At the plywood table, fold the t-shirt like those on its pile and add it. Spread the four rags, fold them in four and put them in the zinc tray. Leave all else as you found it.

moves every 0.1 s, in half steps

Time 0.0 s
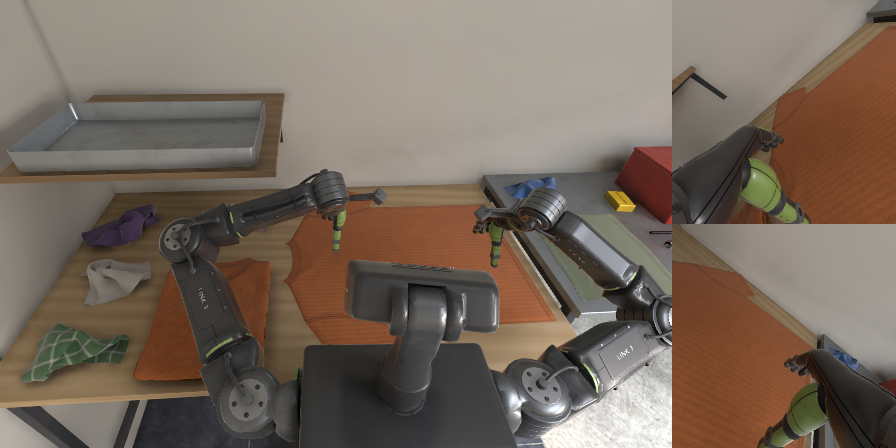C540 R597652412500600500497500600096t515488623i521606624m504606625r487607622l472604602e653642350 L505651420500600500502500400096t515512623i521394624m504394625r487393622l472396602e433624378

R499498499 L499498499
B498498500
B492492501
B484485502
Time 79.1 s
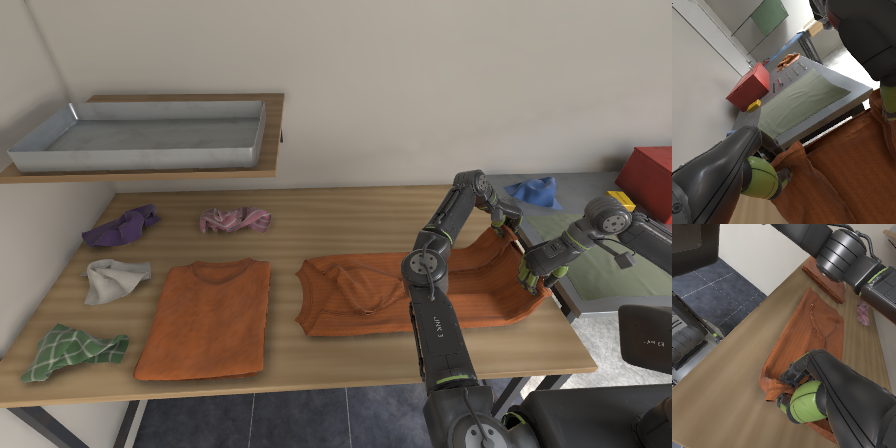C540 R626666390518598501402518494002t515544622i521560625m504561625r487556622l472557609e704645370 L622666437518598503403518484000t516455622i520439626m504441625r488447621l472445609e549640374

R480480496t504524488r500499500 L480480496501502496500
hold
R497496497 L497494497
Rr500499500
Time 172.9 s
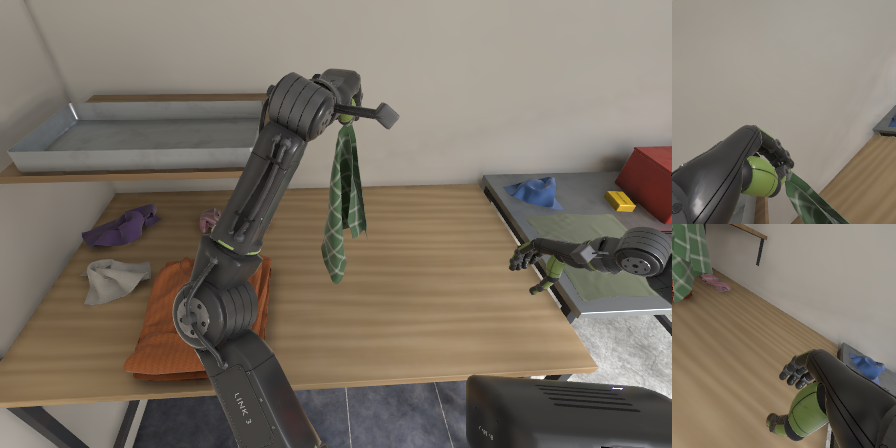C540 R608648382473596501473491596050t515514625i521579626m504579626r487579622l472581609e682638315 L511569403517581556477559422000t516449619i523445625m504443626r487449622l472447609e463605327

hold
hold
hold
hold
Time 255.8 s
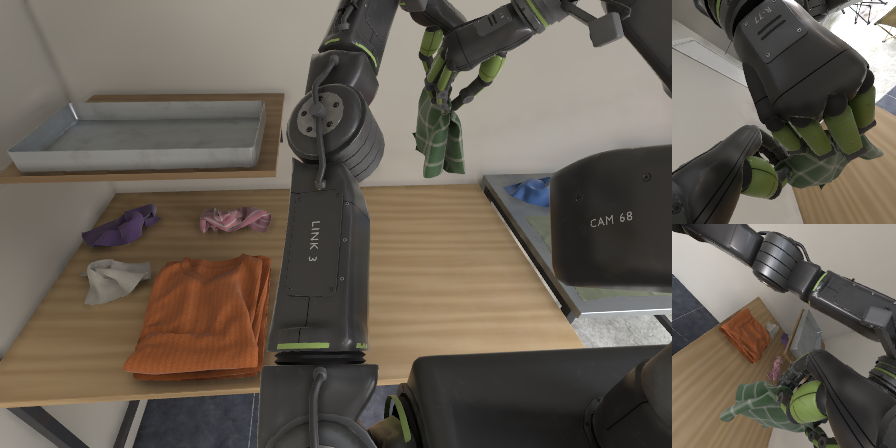C540 R547553386498594534400500494000t516547620i520561625m504561624r488556621l472558609e625551350 L546553411498597526400500494000t517454621i520439625m504441624r488445622l472443609e500548343

B520537500
B523543500
B526548500
B528553500
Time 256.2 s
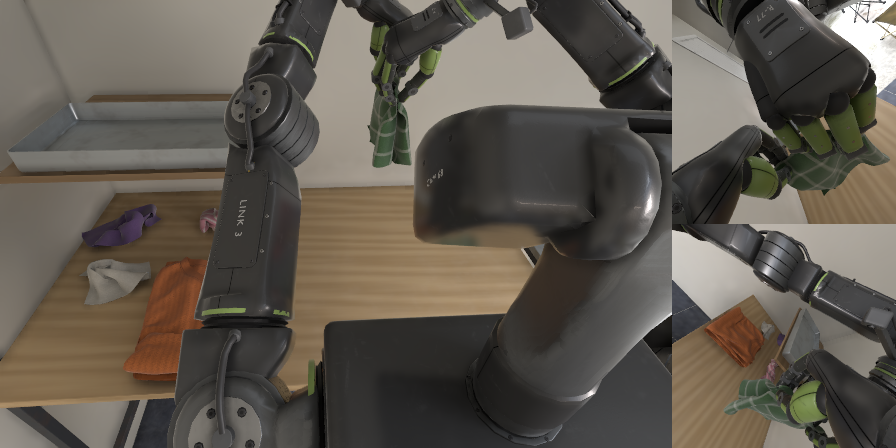C540 R527554395498594534400500494000t516547620i520561625m504561624r488556621l472558609e606551358 L525554421499597526400500494000t517454621i520439625m504441624r488445622l472443609e481548352

R501496496 B530557500
B532560499
B534561499
B534562500
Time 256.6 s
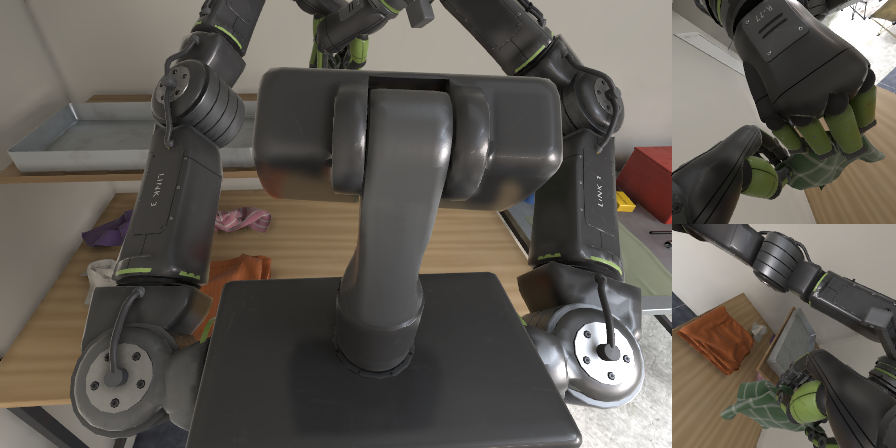C540 R501554407498594534400500494000t516547620i520561625m504561624r488556621l472558609e581551370 L500554432499597526400500495000t517454621i520439625m504441624r488445622l472443609e455548364

B533562500
B532560500
B531558500
B529554500
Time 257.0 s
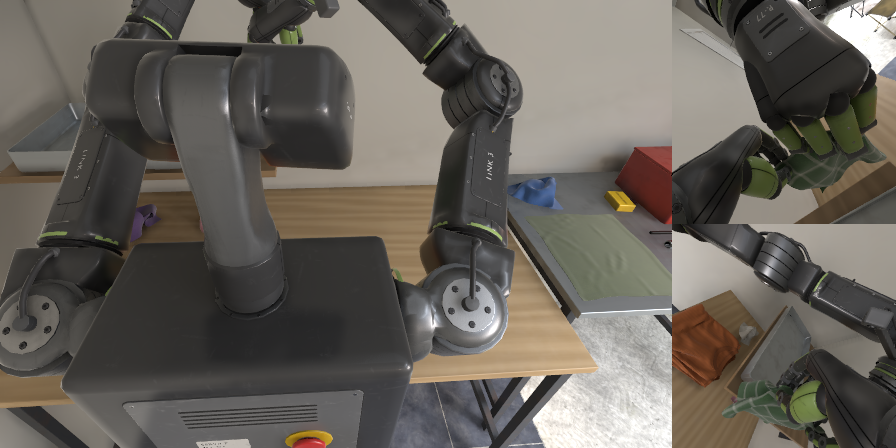C540 R474554420499594534400501494000t516547620i520561625m504561624r488556621l472558609e554551382 L472554445499597526400501494000t517454621i520439625m504441624r488445622l472443609e428548376

B526549500
B523543500
B520537500
B516530500
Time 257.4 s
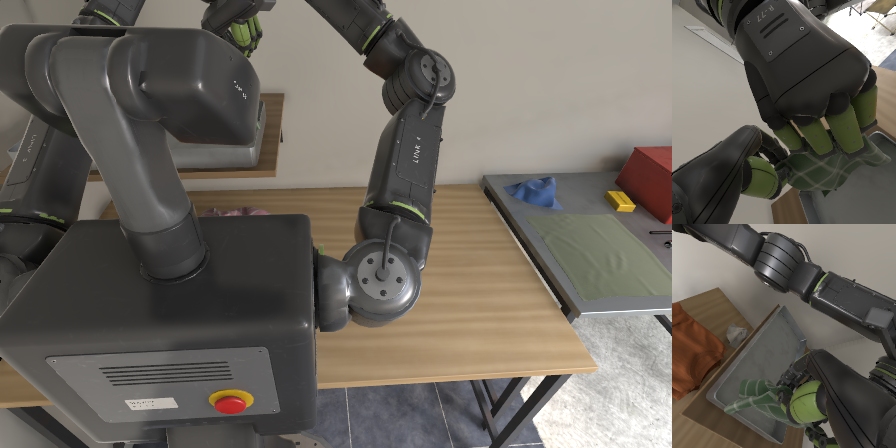C540 R453554429499594534400501494000t516547620i520561625m504561624r488556621l472558609e534551391 L452554454499597526400501494000t517454621i520439625m504441624r488445622l472443609e408548385

L507500493501500501500 B512523500
B508515500
hold
hold
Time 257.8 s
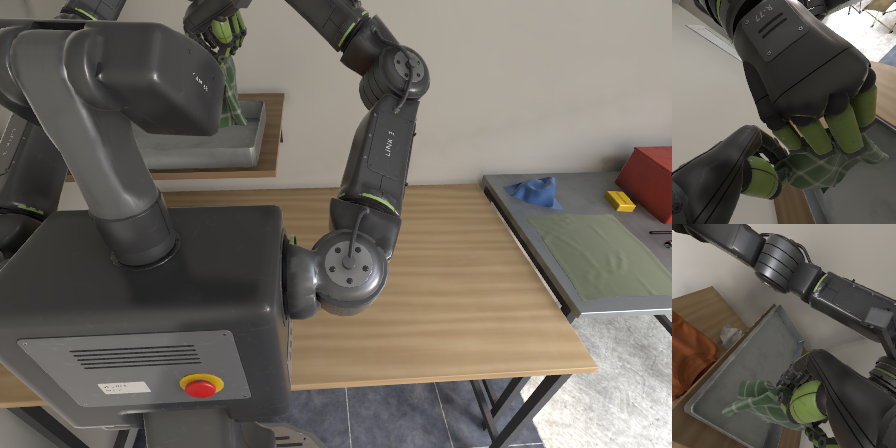C540 R446554432499594534400501494000t516547620i520561625m504561624r488556621l472558609e527551394 L445554457499597526400501494000t517454621i520439625m504441624r488445622l472443609e401548389

hold
hold
hold
hold
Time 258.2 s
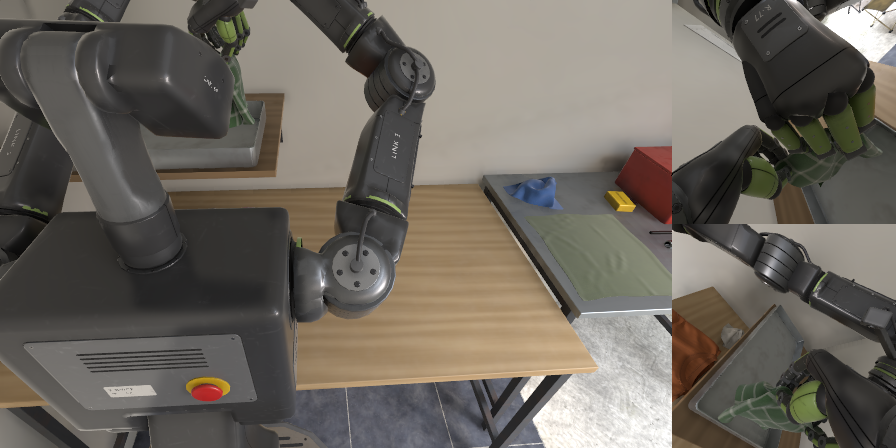C540 R448553431498594534400500494000t516547620i520561625m504561624r488556621l472558609e527551394 L447554457499597526400500494000t517454621i520439625m504441624r488445622l472443609e401548388

L494500498
hold
hold
hold
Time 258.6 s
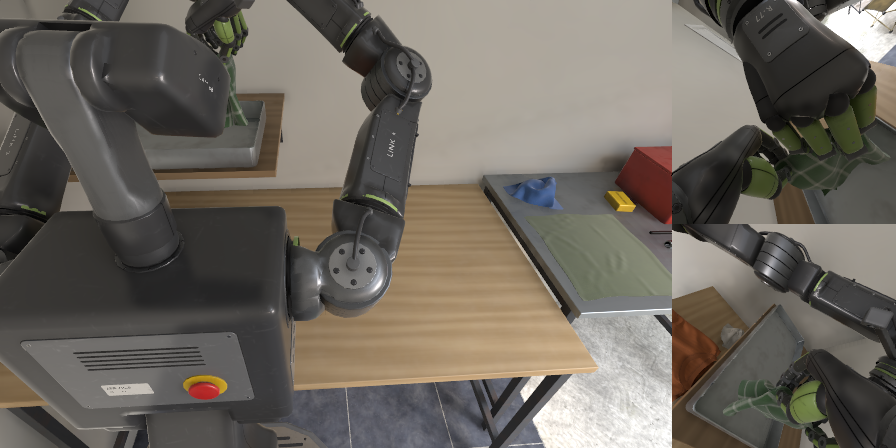C540 R447554432499594534400501494000t516547620i520561625m504561624r488556621l472558609e527551394 L446554457499597526400500494000t517454621i520439625m504441624r488445622l472443609e401548388

hold
hold
hold
hold
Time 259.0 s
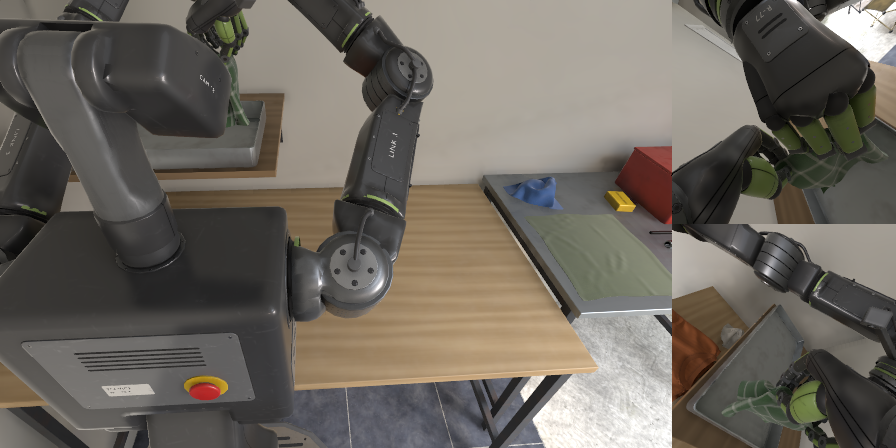C540 R447554432498594534400500494000t516547620i520561625m504561624r488556621l472558609e527551394 L446554457499597526400500494000t517454621i520439625m504441624r488445622l472443609e401548388

hold
hold
hold
hold
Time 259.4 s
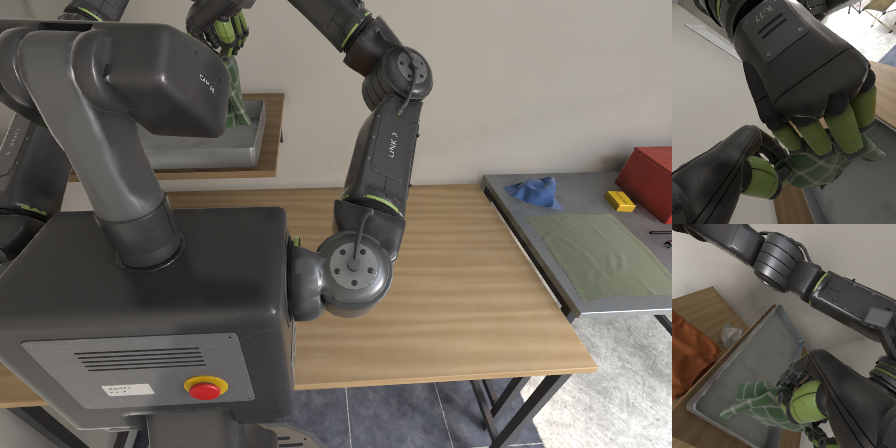C540 R447554432498594534400500494000t516547620i520561625m504561624r488556621l472558609e527551394 L446554457499597526400500494000t517454621i520439625m504441624r488445622l472443609e401548388

hold
hold
hold
hold
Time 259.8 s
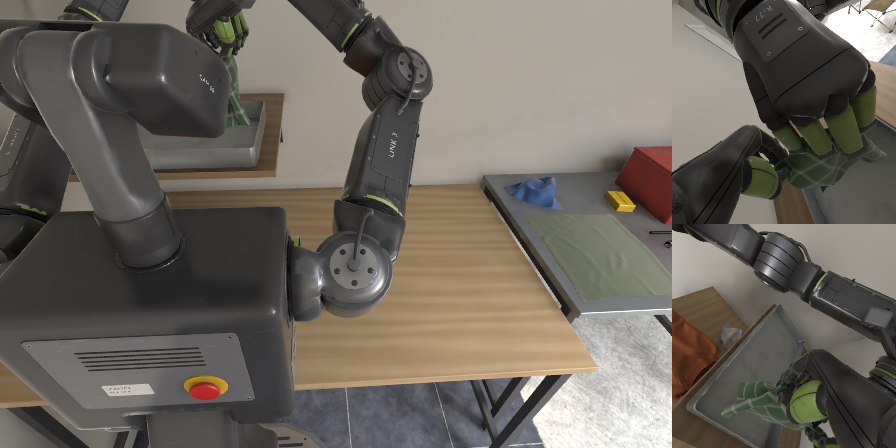C540 R447554432498594534400500494000t516547620i520561625m504561624r488556621l472558609e527551394 L446554457499597526400500494000t517454621i520439625m504441624r488445622l472443609e401548388

hold
hold
hold
hold
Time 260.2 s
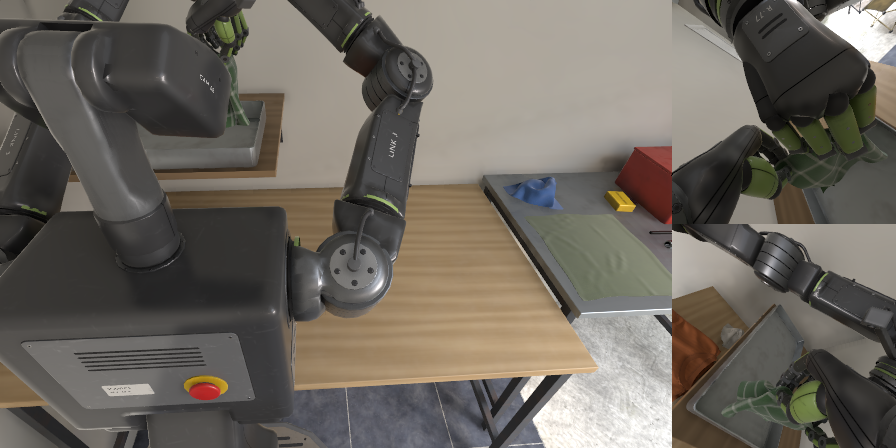C540 R447554432498594534400500494000t516547620i520561625m504561624r488556621l472558609e527551394 L446554457499597526400500494000t517454621i520439625m504441624r488445622l472443609e401548388

hold
hold
hold
hold
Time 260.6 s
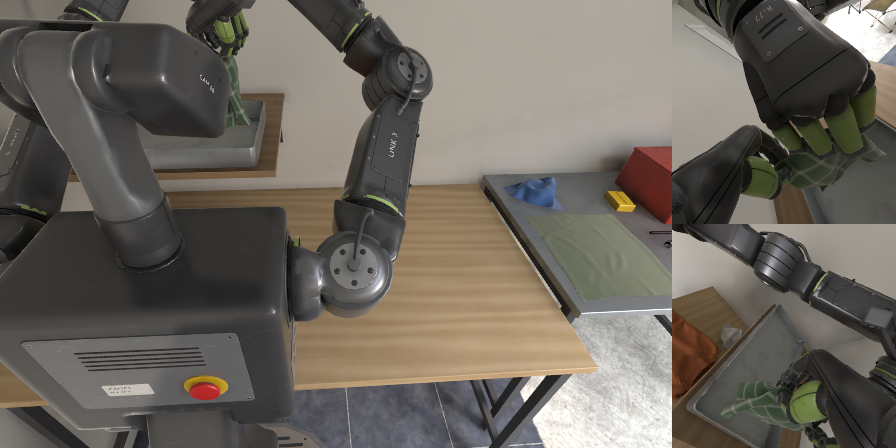C540 R447554432498594534400500494000t516547620i520561625m504561624r488556621l472558609e527551394 L446554457499597526400500494000t517454621i520439625m504441624r488445622l472443609e401548388

R496508499 L496508496
R492518500 L491520498
R489528503 L486532501
R486536504501500499500 L484538499500500497500
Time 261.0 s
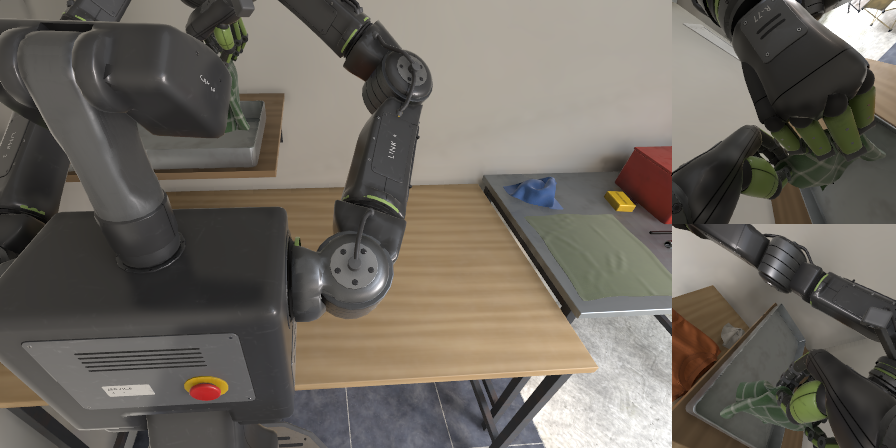C540 R446557432498594534400501494000t516547620i520561625m504561624r488556621l472558609e527553395 L445558457498596526400500494000t517454621i520439625m504441624r488445622l472443609e395552391

R486542501500500497500 L483540498500500494500
R486540498501502496500 L484542497500500494500
R486540498501502493500 L486542495500502494500
R484540497501502493500 L486540495501502493500
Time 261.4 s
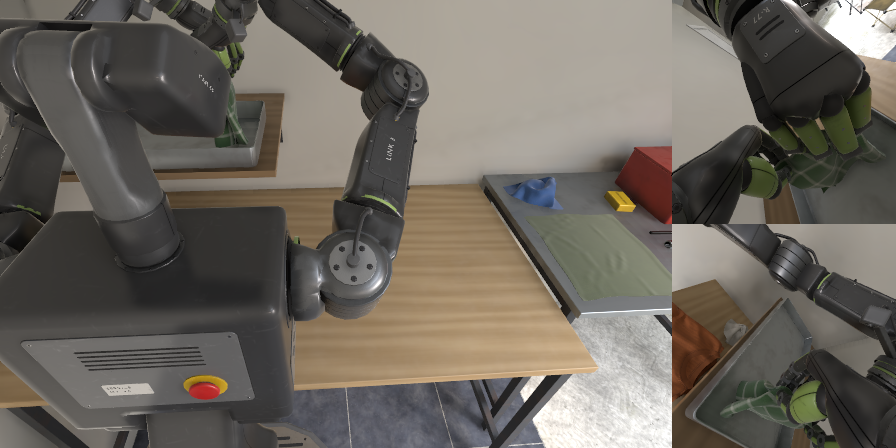C540 R443567433502594534400504495000t516547620i520561625m504561624r488556621l472558609e527556397 L442567458502597526400504495000t517454621i520439625m504441624r488445622l472443609e384561393

R477534496501504490500 L477534496502502489500
R467530495502504489500e468492503 L467530495501504487500
R460522494502504489500 L460524494501504487500
R458520493501504490500 L457522494499504489500e458530493
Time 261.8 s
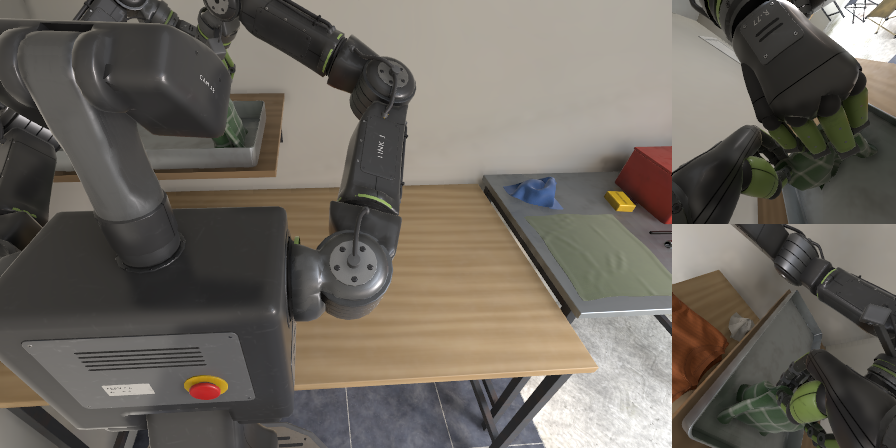C540 R437574433510593535401512498000t516546620i520561625m504561624r488556621l472558609e521555398 L436574457511596527401512497000t517454621i520439625m504441624r488445622l472443609e373570393

R460520494501504490500 L460522494499502489500e458528490
R463524494501504490500r500499500 L463526494501502490500
R467528495501504490500 L467528495501504490500
R467528495501504490500 L467530495501504490500
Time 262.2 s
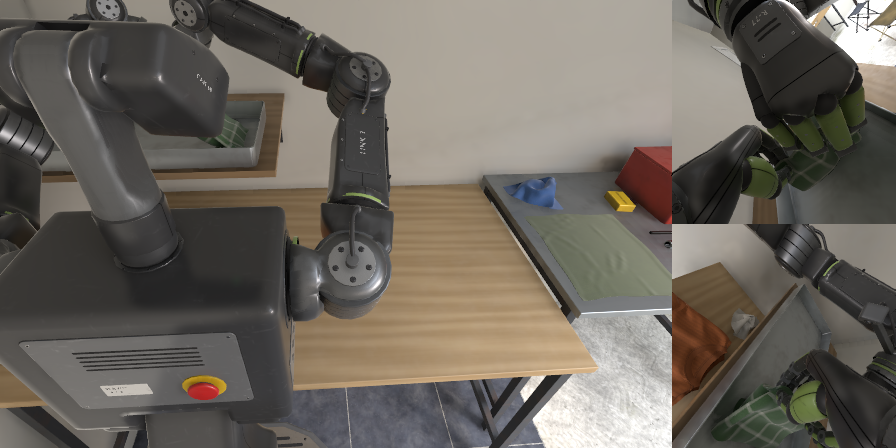C540 R429579432519592535402520501000t516546620i520561625m504561624r488556621l472558609e511554399 L427580457519594527402520499000t517454621i520439625m504441624r488445622l472443609e364577391

R469528496501504490500 L469530496501502490500
R470530495501504490500 L467530495501502490500
R470530495501502490500 L470530495501504490500
R468530493501502490500 L470530495501504490500
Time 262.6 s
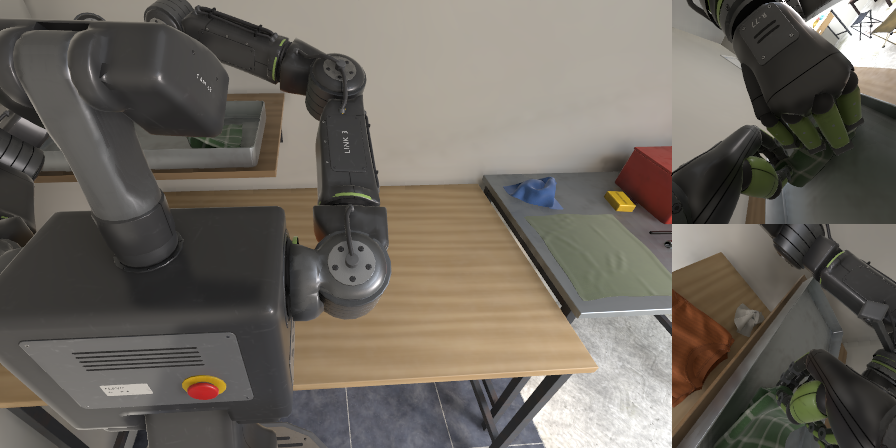C540 R422586432527590534404528504000t516546620i520560625m504561624r488555621l472558609e502555399 L420586456527592527404528502000t517453621i520439625m504441625r488445622l472443609e358585388

R470530495502504491500 L470530495501502490500
R470530495504504490500 L470530495501502487500
R470530495502504489500 L470532495501504487500
R470530495501504490500e447506490 L470532495501504490500
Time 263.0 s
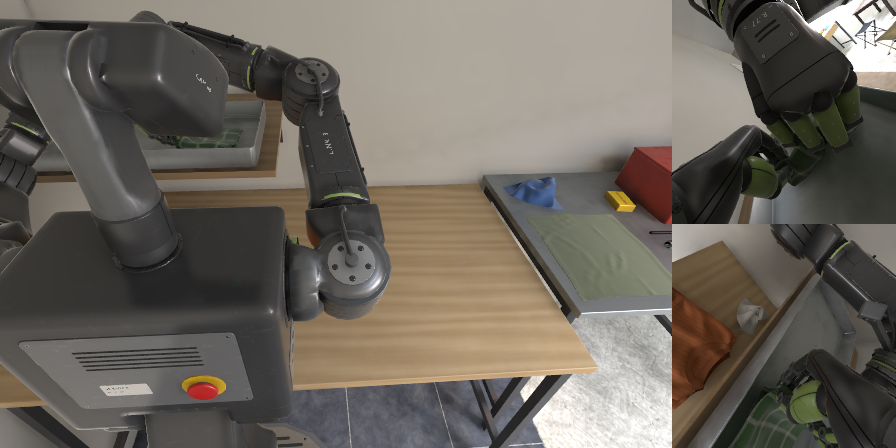C540 R415593431535587534407535507000t516546621i520560625m504561624r488555621l472558609e492557398 L413593456536589526407536504000t517453621i520439625m504441625r488445622l472443609e352593384

R477524496501504493500 L477524496501502493500
R486516495501502493500 L484516497500502494500
R494508498 L494510498
L499506501499500499500
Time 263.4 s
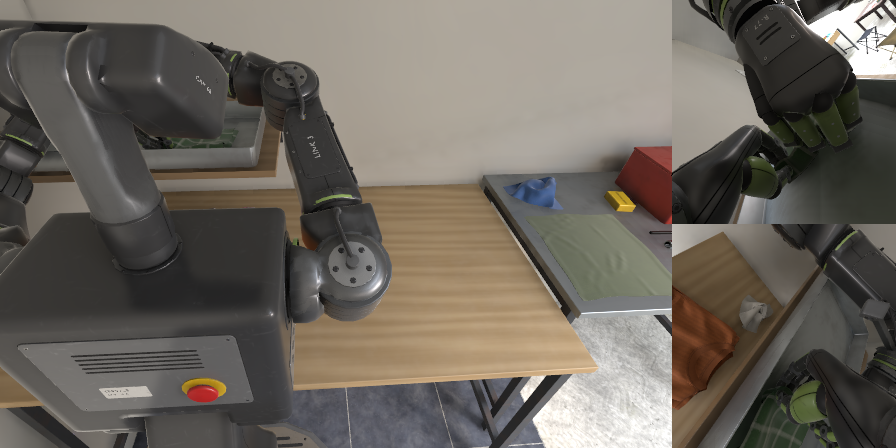C540 R411597431540585534409540509000t516546621i520560625m504561624r488555621l472558609e485557396 L409597455541588526409541506000t517453621i520439625m504441625r488445622l472443609e351596383

hold
Li500519493
hold
Lm501506497r500501500
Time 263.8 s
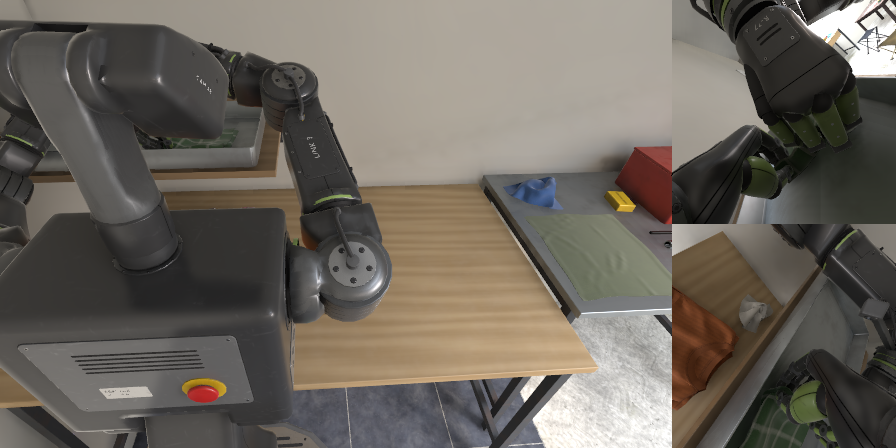C540 R411597431540585534409540509000t516546621i520560625m504561624r488555621l472558609e485558396 L409597455541587526409541505000t518454621i523440626m504441624r488445622l472443609e351596383

R501500501 Ll500501500
R503500503 Lm500506497
R503500503
hold
